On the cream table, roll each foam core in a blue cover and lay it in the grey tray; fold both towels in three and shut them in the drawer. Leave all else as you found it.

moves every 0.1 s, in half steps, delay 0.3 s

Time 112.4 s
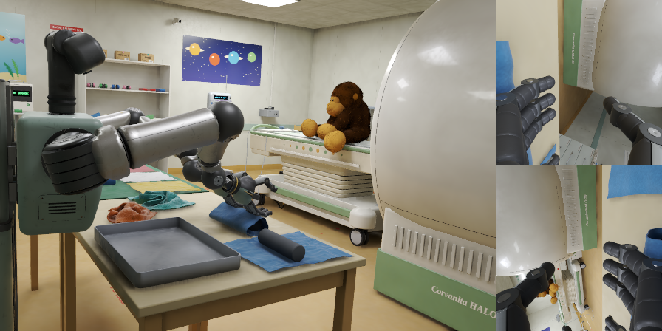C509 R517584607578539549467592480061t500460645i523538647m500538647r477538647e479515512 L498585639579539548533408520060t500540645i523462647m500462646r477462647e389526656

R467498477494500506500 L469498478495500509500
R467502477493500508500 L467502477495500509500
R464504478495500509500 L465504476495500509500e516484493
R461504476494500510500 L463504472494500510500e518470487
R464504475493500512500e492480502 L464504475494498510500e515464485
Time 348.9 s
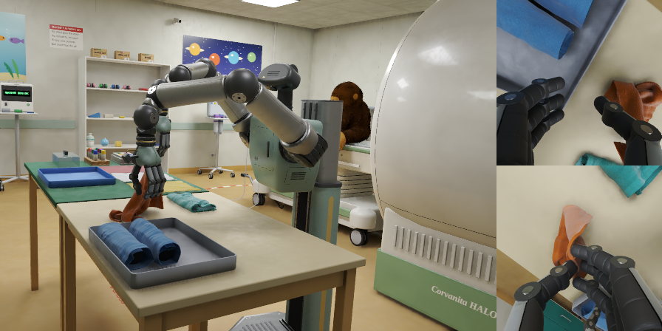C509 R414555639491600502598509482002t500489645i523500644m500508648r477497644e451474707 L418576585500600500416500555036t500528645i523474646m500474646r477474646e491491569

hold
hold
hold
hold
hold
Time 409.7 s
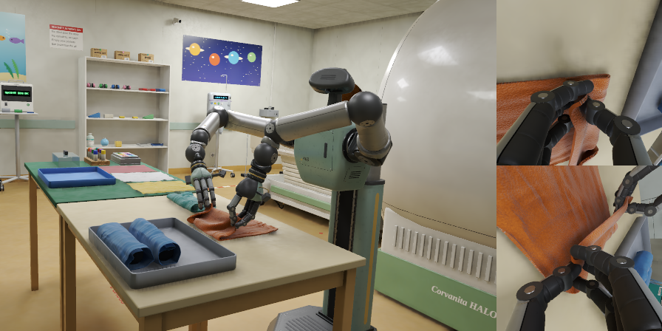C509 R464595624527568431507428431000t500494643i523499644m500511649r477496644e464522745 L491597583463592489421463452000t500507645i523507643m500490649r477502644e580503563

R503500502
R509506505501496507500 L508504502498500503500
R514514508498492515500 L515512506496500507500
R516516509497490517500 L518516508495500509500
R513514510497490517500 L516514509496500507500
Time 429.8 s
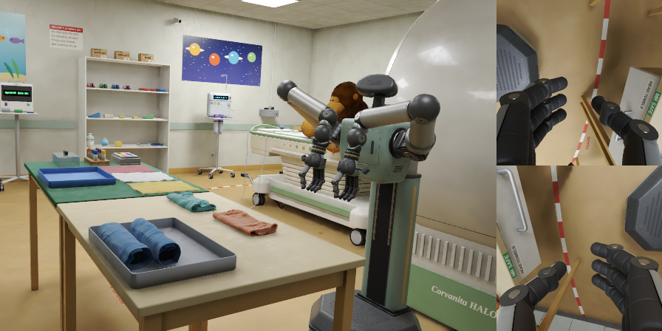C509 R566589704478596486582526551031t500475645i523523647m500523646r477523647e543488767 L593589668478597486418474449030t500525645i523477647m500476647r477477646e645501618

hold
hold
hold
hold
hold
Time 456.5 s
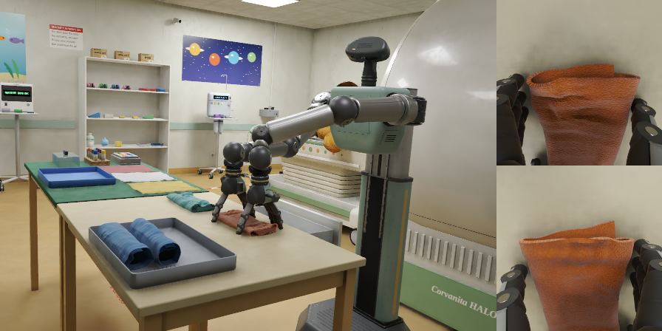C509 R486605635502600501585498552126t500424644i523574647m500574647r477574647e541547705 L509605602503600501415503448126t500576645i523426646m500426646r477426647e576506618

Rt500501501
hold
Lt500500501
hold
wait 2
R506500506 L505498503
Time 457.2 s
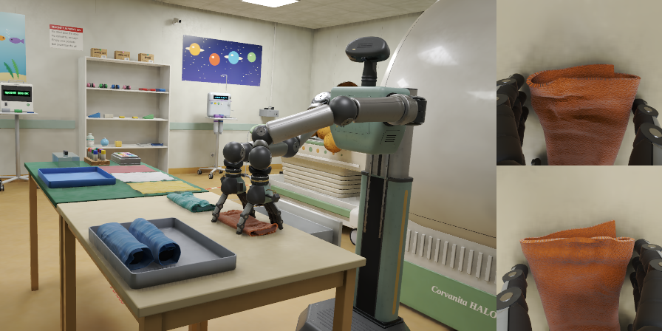C509 R485605635501600501585498552126t500424645i523574647m500574647r477574647e541547705 L509605602503600501415503448126t500576645i523426646m500426646r477426647e576506618

R508496507 L509496505
R512496511t500501500 L510496506t500499500
R517498514 L512496507
R519498515 L514496508
R519498515 L515496511
R518498512 L514498508
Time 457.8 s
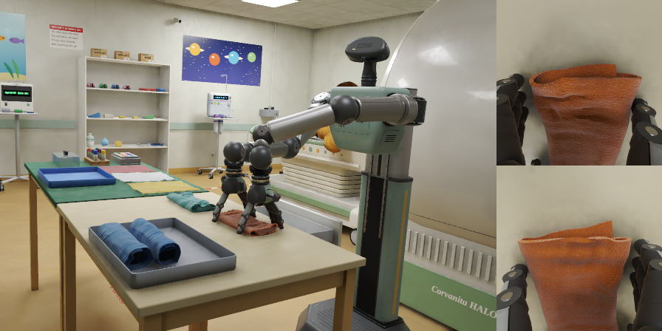C509 R487605635502600502585497552126t500424645i523574647m500574647r477574647e542549706 L510605602503600501415503448126t500576645i523426646m500426646r477426647e577505616

R516498511 L512498507
R516498511 L511498509
R516500513 L513498510
R511498509
R504498505
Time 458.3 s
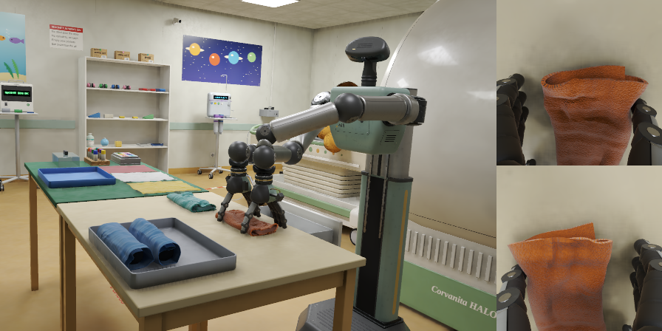C509 R491605638502600502585497552126t500424645i523574647m500574647r477574647e546555708 L512605604503600501415503448126t500575645i523426646m500426646r477426647e580503612

hold
hold
R504498505 L509498505
R508498507 L514498508
R510500508 L514498508
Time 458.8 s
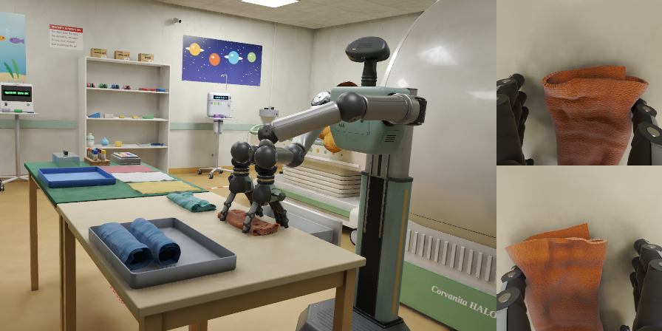C509 R493605640503600502585497552126t500424645i523574647m500574647r477574647e548557709 L514605605503600501415503448126t500575645i523426646m500426646r477426647e581503611

R510500508 L513498510
R510498508 L513498510
R510498508t500501501 L513498510
L510498508
hold
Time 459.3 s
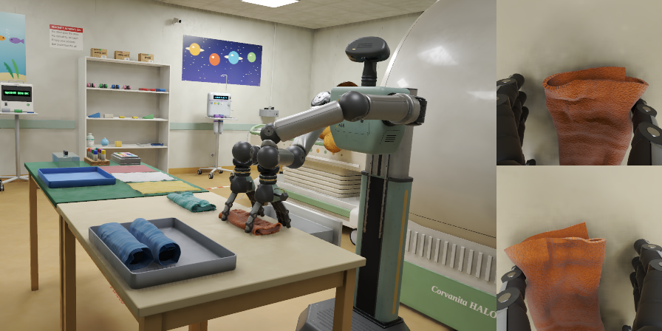C509 R495605641502600502585497552126t500424645i523574647m500574647r477574647e549559710 L516605606503600501415503448126t500575645i523426646m500426646r477426647e583502608

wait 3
Rt500502500
B499500500
B498500500
B496500500
B494500500
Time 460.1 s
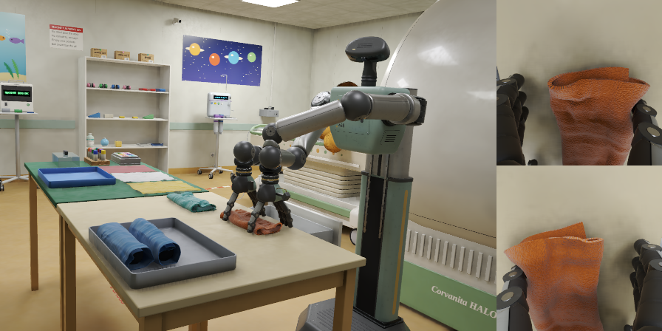C509 R496605641502600502585497552126t500424645i523574647m500574647r477574647e550560710 L518605607503600501415503448126t500575645i523426646m500426646r477426647e584501607

B493500500
B492500500
Rt500501501 B491500500
B491500500
Rt500501501 B490500500
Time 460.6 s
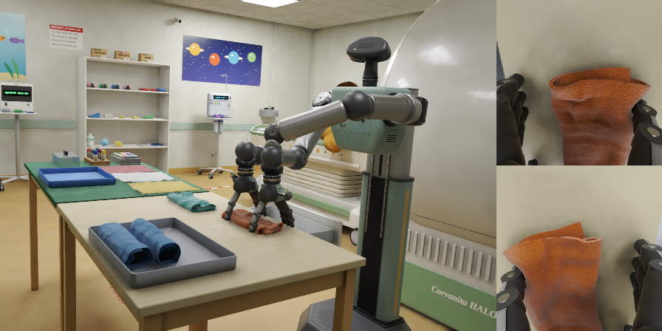C509 R498605642502600502585497552126t500425645i523574647m500574647r477574647e552560711 L520605608503600501415503448126t500575645i523426646m500426646r477426647e586501608

B490500500
B490500500
B490500500
B491500500
B492500500
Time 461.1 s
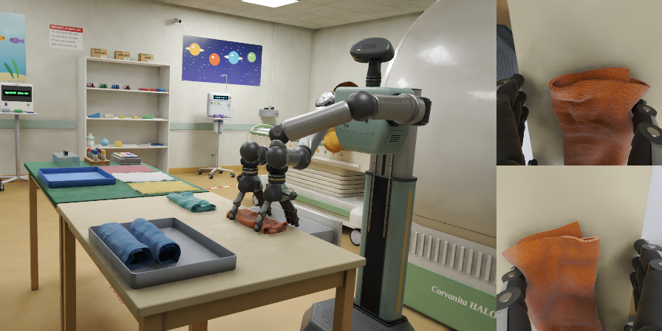C509 R502605645502600502585497552126t500424645i523574647m500574647r477574647e557560714 L524605611503600501415503448126t500575645i523426646m500426646r477426647e590501611

B493500500
B494500500
B495500501
Rt500501500 B497500501
hold
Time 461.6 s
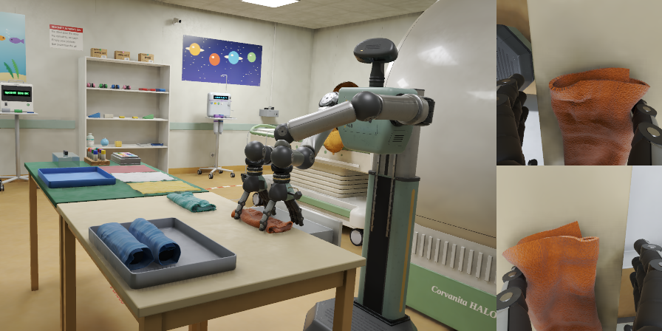C509 R506605648502600502585497552126t500424645i523574647m500574647r477574647e561560716 L528605613503600501415503448126t500575645i523426646m500426646r477426647e594501613

hold
hold
hold
hold
hold
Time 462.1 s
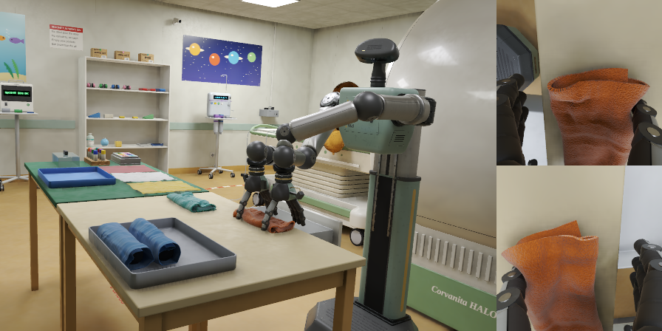C509 R507605648502600502585497553126t500425645i523574647m500574647r477574647e562560717 L530605614503600501415503447126t500575645i523426646m500426646r477426647e596501614

R501498503 B499500500
B497500500
B495500500
B493500500
B492500500
Rt500500501 B491500500
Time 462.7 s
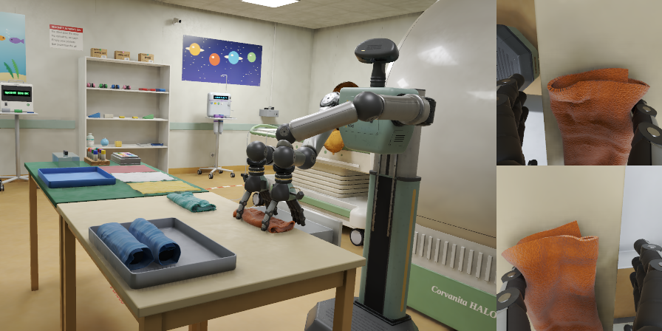C509 R508605648503600502585497553126t500425645i523574647m500574647r477574647e562560717 L530605614503600501415503447126t500575645i523426646m500426646r477426647e596501614

B490500500
B490500500
Rt500502500 B490500500
B491500500
B491500500
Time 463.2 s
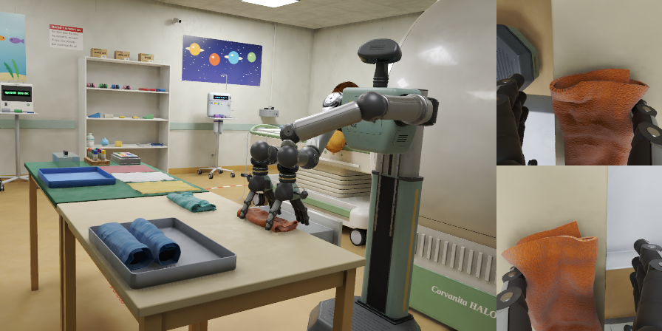C509 R512605651503600502585497553126t500423645i523574647m500574647r477574647e566560719 L534605617503600501415503447126t500575645i523426646m500426646r477426647e600501616

Rt500501500 B493500500
B494500500
B496500500
hold
hold
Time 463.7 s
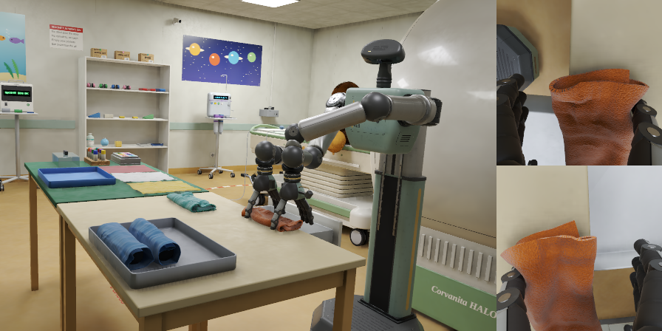C509 R516605653503600502585497553126t500424645i523574647m500574647r477574647e570560722 L538605619503600501415503447126t500575645i523426646m500426646r477426647e604501619

hold
hold
hold
Rt500499500
hold
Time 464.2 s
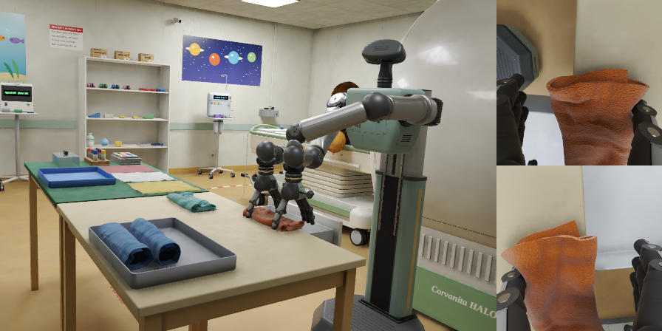C509 R517605654503600502585497553126t500425645i523574647m500574647r477574647e571560722 L539605620503600501415503447126t500575645i523426646m500426646r477426647e605501619

hold
R506498506e499506506
R511498509
R514498512t500501500
R512498511
R515498511
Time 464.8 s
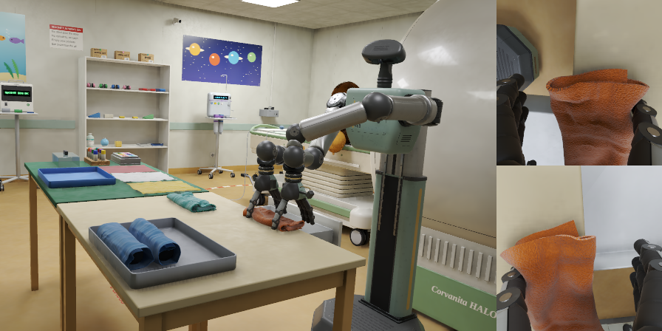C509 R517605654503600502585497553126t500424645i523574647m500574647r477574647e572561723 L539605620503600501415503447126t500575645i523426646m500426646r477426647e605501619

R515498511
R510498508
hold
hold
hold
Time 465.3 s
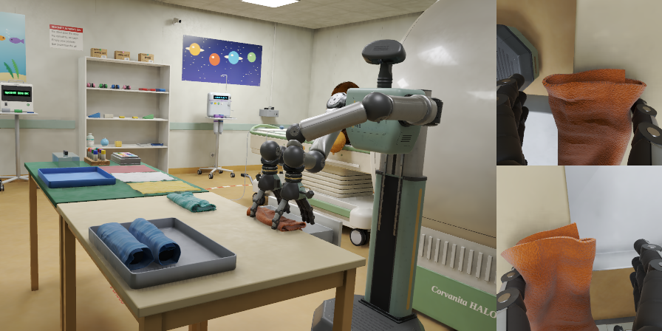C509 R521605656503600502585497553126t500424645i523574647m500574647r477574647e574565726 L539605620503600501415503447126t500575645i523426646m500426646r477426647e605501619

hold
hold
R503496502
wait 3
R506500506 L503498504
R510500508 L504500505
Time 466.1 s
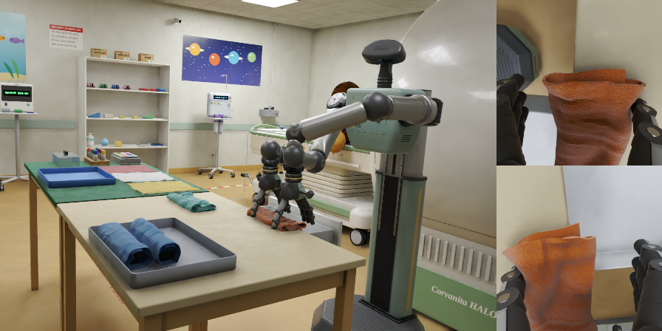C509 R521605656503600502585497553126t500424645i523574647m500574647r477574647e574565726 L539605620503600501415503447126t500575645i523426646m500426646r477426647e605501619

R513498510500502500500 L506500506
R513498510 L507498504
hold
L502498501501500498500
R492498498 L495496497503500495500
R484496491 L488492493506500490500
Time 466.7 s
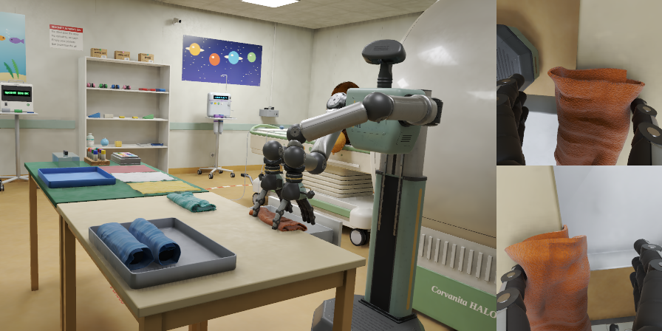C509 R524605658503600502585497552126t500424645i523574647m500574647r477574647e576567727 L539605620503600501415503448126t500575645i523426646m500426646r477426647e606501619

R481494489 L486492492507500488500
R483492490 L486488492507500488500
R486488492 L488484493505500491500
R488482493 L486480497t500501500
R491472495497500505500 L492474498499500502500
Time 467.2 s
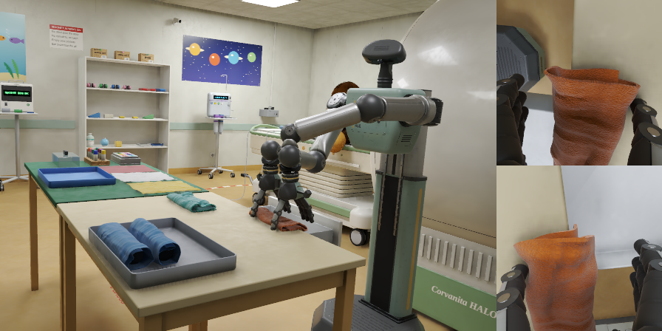C509 R521604656503600502585497552126t500425645i523574647m500574647r477574647e574565725 L537604619509599505415511448126t500575645i523426646m500426646r477426647e600503626

R497466498494500510500 L500468500496500507500
R499460502491500516500 L511466501493500512500
R501460503490500517500 L511466504491500516500t500499500
R503474504491500511500 L507476504493500512500
R501490503 L503490504
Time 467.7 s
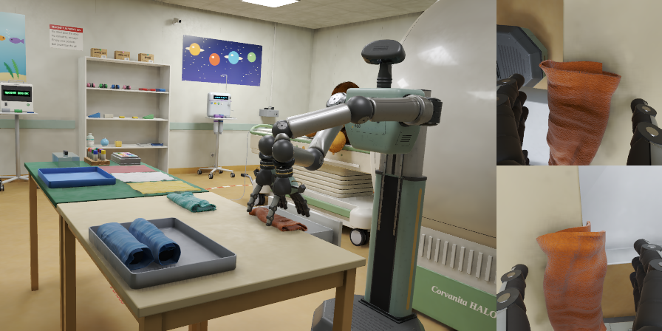C509 R517599654499600500585501552126t500425645i523574647m500574647r477574647e572562724 L534598617511599506416513448126t500576645i523426646m500426646r477426647e596503633

R498500503500500500500
hold
hold
hold
R503496502
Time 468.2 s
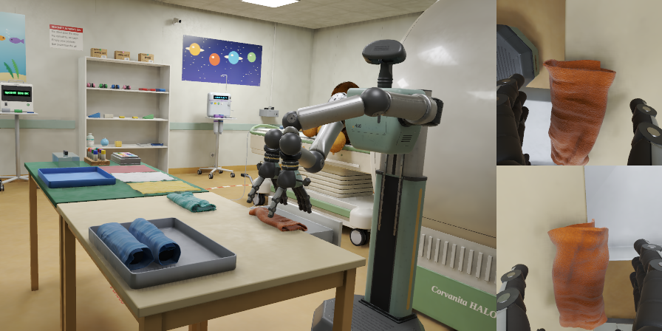C509 R517593654491599494585511552126t500425645i523574647m500574647r477574647e573565727 L535594617503600502415504448126t500575645i523426646m500426646r477426647e603497622

hold
R503498502 L501498503
hold
hold
R501498503
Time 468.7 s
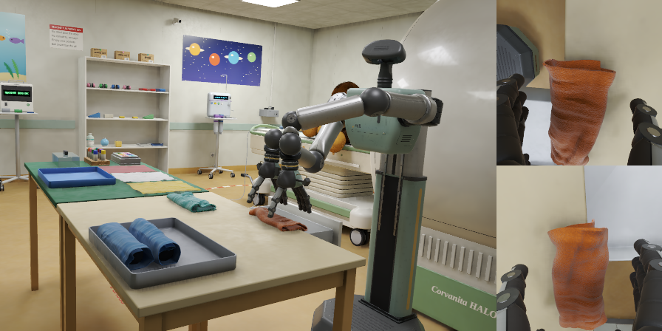C509 R518593654491599495585511552126t500425645i523574647m500574647r477574647e573565727 L535594617503600502415504448126t500575645i523426646m500426646r477426647e603497622

R501494503498500503500t500504500i500496500m500496500r500496500 L507496504495500504500t500497500i500504500m500504500r500504500
R504488505494500510500t500508500i500493500m500493500r500493500 L512490507491500511500t500493500i500508500m500507500r500507500
R509484505491500516500t500510500i500490500m500490500r500490500 L515482511490500517500t500490500i500510500m500510500r500510500
R509482505489500516500t500511500i500490500m500490500r500490500 L515482511489500519500t500489500i500510500m500510500r500510500
R509484505489500516500t500509500i500490500m500490500r500490500 L515484511487500520500t500491500i500510500m500510500r500510500e539498462
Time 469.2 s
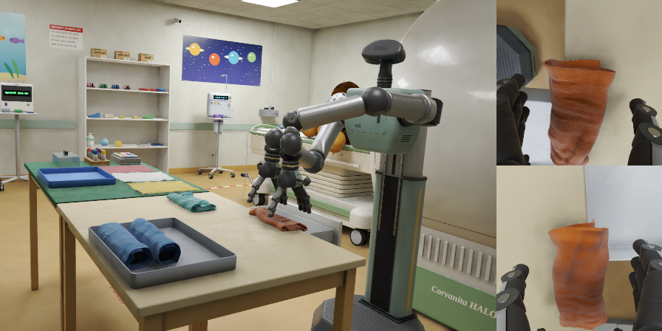C509 R518593654489599494585513552126t500427645i523571647m500572647r477572647e573566727 L535593618501600500415501448126t500573645i523429647m500428647r477428647e604497621

R508488507489500516500t500508500i500490500m500490500r500490500 L512486511488500518500t500493500i500511500m500511500r500510500e535496469
R506488506490500517500t500506500i500489500m500490500r500490500 L513488510489500519500t500494500i500511500m500511500r500510500e533496473
R508490507490500517500t500506500i500489500m500489500r500490500 L513488510489502519500t500494500i500511500m500511500r500511500
R509490505489500516500t500506500i500489500m500489500r500490500 L515490511490500517500t500493499i500511500m500511500r500511499
R509492505489502515500t500507500i500489500m500489500r500490500 L515492511488500518500t500492499i500512500m500512500r500511500
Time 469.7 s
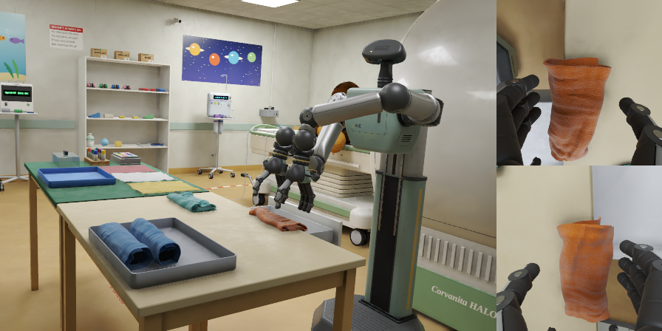C509 R520589655474595484581531550098t500441645i523556647m500556647r477556647e575572735 L538589619483598489417480449098t500560646i523445647m500444647r477444647e616493609

R508494507489502515500t500508500i500488500m500489500r500490500 L515494511488500518500t500492499i500511500m500512500r500511500
R508496507490500517500t500509500i500495500m500496500r500490500 L512496511489500519500t500491500i500505500m500505500r500505500
R508498507490500517500t500510499i500495499m500495499r500496499 L512498511489500519500t500490500i500504500m500505500r500505500
R508498507489500515500t500510499i500497499m500496499r500496499 L513500510489500516500t500490500r500504500
R510500508489500515500t500510500i500498500 L513500510488500518500t500495500i500501500m500501500r500501500
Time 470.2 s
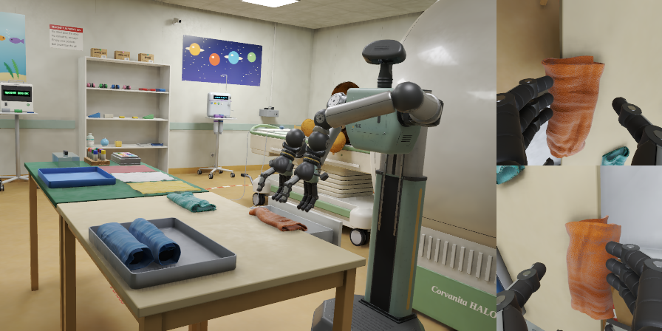C509 R522587656459588475575548546073t500449646i523539647m500540647r477541647e574576745 L541587622466592479422460452072t500551645i523461647m500461647r477460647e624492603

R510498506490500517500t500504500i500496500m500496500r500495500 L515500511488500518500i500504500m500503500r500504500
R509498505490500517500t500501500i500500501m500499500r500499500 L515502511489500519500t500499500i500501500m500501500r500501500
R508500507489498515500t500502500 L513502510489500519500t500496500
R510500506489498515500t500507499i500498500m500497500r500498500 L513502510488500518500i500502500m500502500r500502500
R512502507489500516500t500514498i500493499m500494500r500494500 L513502510488500518500t500491499i500504499m500504499r500505499
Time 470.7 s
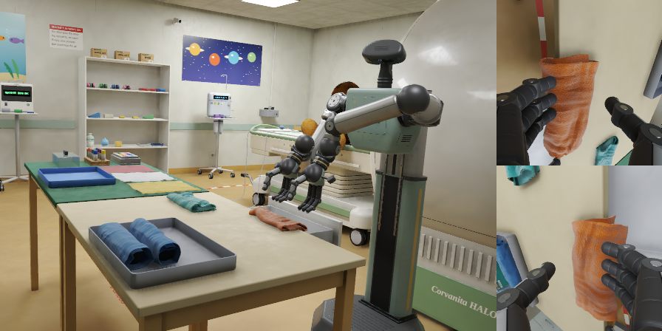C509 R524587657446578468566563541057t500460645i523535646m500535646r477535646e566576757 L544588624451582470431442457060t500542645i523465647m500464647r477464647e629494600

R510502506489500516500t500501500i500500499m500501500r500501500 L513506510488500518500t500498500i500499500m500499500r500500499
R511504504490500517500i500503500 L513506510488500518500t500499500i500498500m500498500r500498500
R511506504491500516500 L513506510489502519500
R513508505489498515500 L513508510489502519500e498510499
R513508505491498511500 L512506507490500513500e491504504
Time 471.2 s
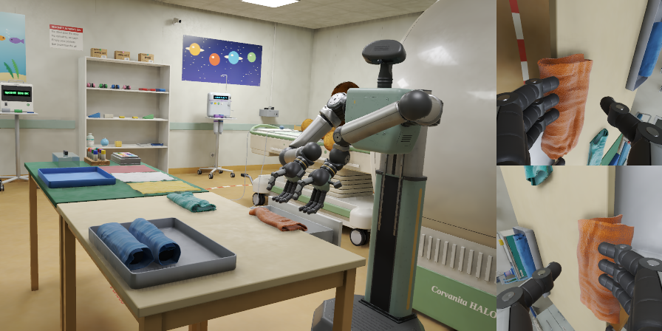C509 R526588658435565460556576534048t500467644i523532646m500533646r477533647e551567768 L547589625438568461442427464052t500536645i523466646m500466647r477467646e630499599

hold
R503500504 L503500504499500502500
hold
hold
hold
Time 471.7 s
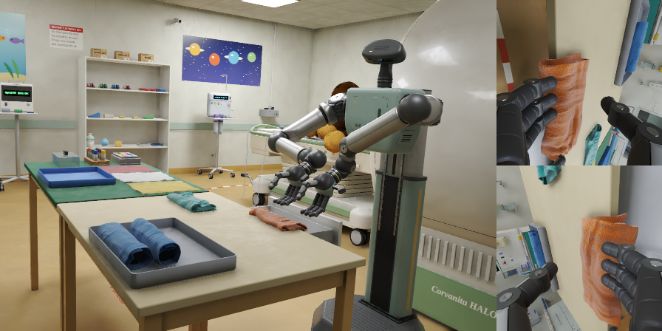C509 R528590659429556456548583529054t500463645i523536646m500535646r477536646e537549767 L549590626430558457451418470054t500537645i523465646m500465647r477464647e630501599

hold
hold
R499500502 L499496502
hold
hold
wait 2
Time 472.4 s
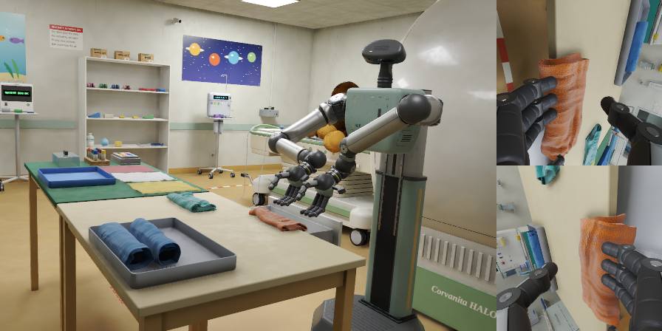C509 R528590659429556457548583529054t500463645i523536646m500535646r477536646e537550768 L549590626430557457451418470054t500537645i523465646m500465647r477464647e630501599

hold
hold
Re496494495
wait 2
Re501500487
R503500502
Re501494478
Re500494475
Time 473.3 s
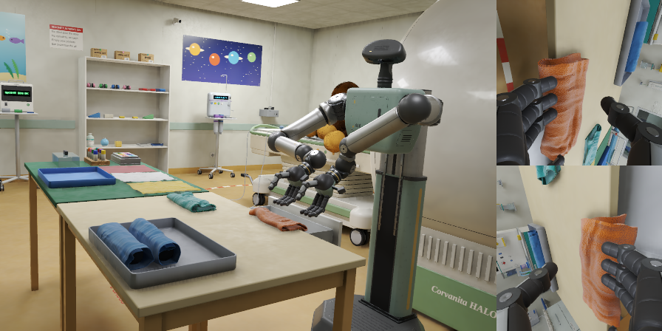C509 R528590659429556457548583529054t500463645i523536646m500535646r477536646e536549767 L549590626430557457451418470054t500537645i523465646m500465647r477464647e630501599

Re501490473
Re501490473
Re499486469
R502498501e498482467
Re497474464
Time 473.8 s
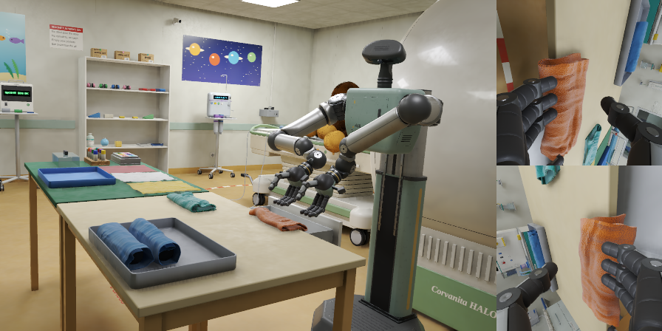C509 R528590659429556456547583529055t500463645i523536646m500535646r477536646e536546761 L549590626430557457451418470054t500537645i523465646m500465647r477464647e630501599

Re495466460
R503498502e491456458
R503498502e490444456
R504498500e488430452
Re491422451
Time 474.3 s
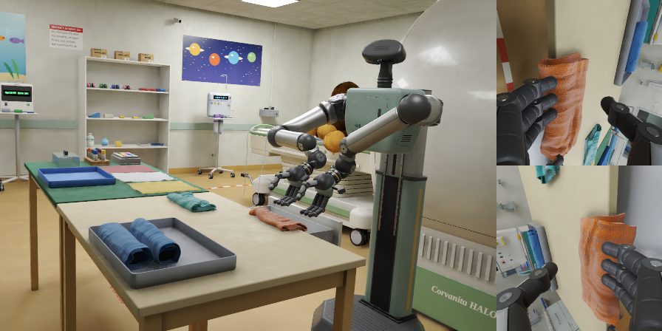C509 R528590659429556456547583529055t500463645i523536646m500535646r477536646e535540753 L549590626430557457451418470054t500537645i523465646m500465647r477464647e630501599

Re498416451
R503498502e501410448
Re512414450
Re510442466
hold
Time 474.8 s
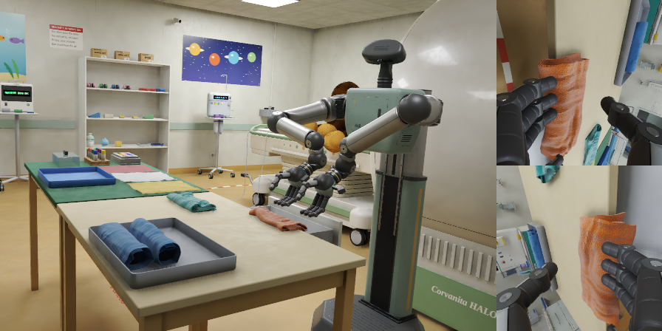C509 R528590659429556456547583529055t500463645i523536646m500535646r477536646e533522740 L549590626430557457451418470054t500537645i523465646m500465647r477464647e630501599

hold
R501498503
hold
R507502504 L504502505
R519514511 L515514511
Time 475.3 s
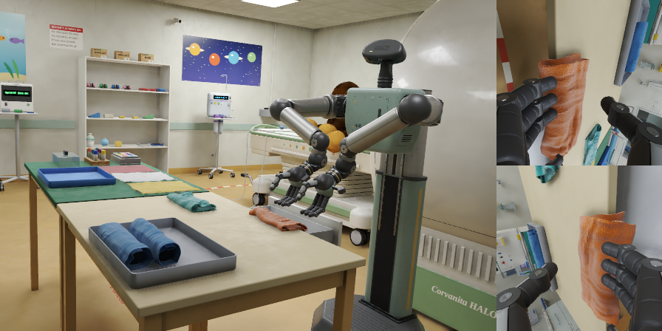C509 R528590659429556457548583529055t500463645i523536646m500535646r477536646e535510733 L549590626430557457451418470054t500537645i523465646m500465647r477464647e630501599

R528524516e512510479 L523526517
R525530516e517502473 L521530516
R519532511e511510481 L516532511
R512536507e506516490 L510532508
R506538506e504520497 L503532506
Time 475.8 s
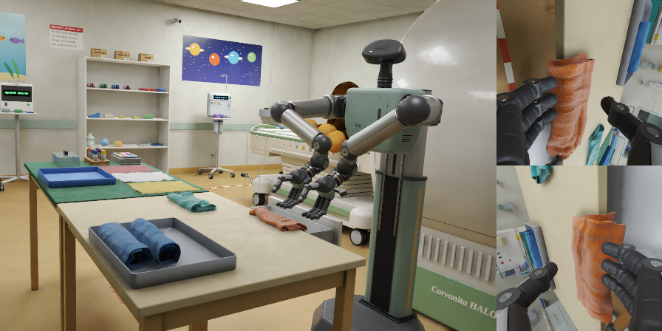C509 R531594660429556457548583529055t500463645i523536646m500535646r477536646e536512731 L552594628430557457451418470054t500537645i523465646m500465647r477464647e629503599

R502538505e501526507 L501530503
R503540504e503524504 L503532504
R503542504 L503534504
R503536502 L503530502
R503518502 L502514501
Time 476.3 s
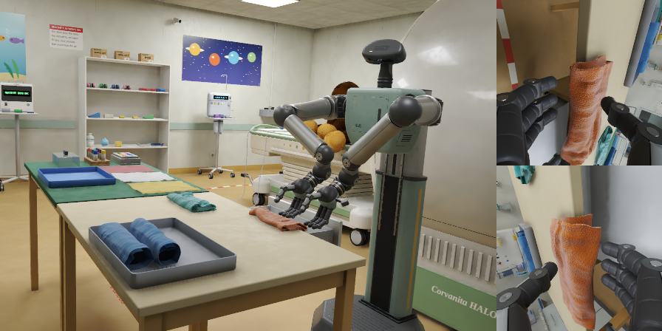C509 R533604662429556457548583529055t500463645i523536646m500535646r477536646e538517728 L554603629430557457451418470054t500537645i523465646m500465647r477464647e623504603

hold
L501498503
hold
R502500501t500497500i500502500m500503500r500502500 L500500500499500502500t500503500i500498500m500498500r500498500
R498500499499500502500t500494500i500506500m500506500r500506500 L497500498497500505500t500506500i500494500m500494500r500494500
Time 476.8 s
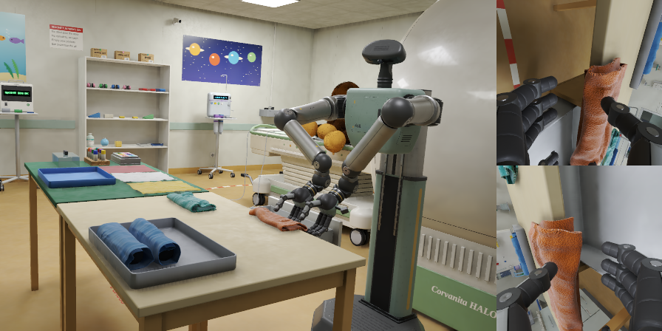C509 R533611662429556457548583529055t500463645i523536646m500535646r477536646e540520728 L554609629430557457451418470054t500537645i523465646m500465647r477464647e619505606

R495502497498500503500t500491500i500509500m500509500r500509500 L489502499496500507500t500509500i500491500m500491500r500491500e484502512
R491502495497500505500t500489500i500510500m500510500r500511500 L488504498496500507500t500511500i500489500m500489500r500489500e502516501
R488500493497500505500e503496495 L489502496496500507500e520530484
R484498491495500509500e504492489 L488500493495500509500e529540477
R484496489492500510500i500502500e508492486 L484496489495500509500e527540485
